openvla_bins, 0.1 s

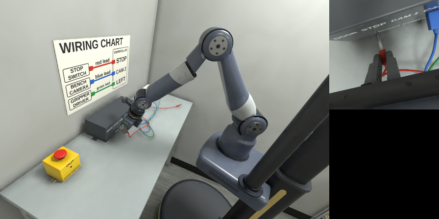R -198 104 756, -49 66 56, 34 -45 83, 12. Base. Camera 576, 18 -83 -53

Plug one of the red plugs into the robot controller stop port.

126 127 129 128 128 128 0 128 128 128
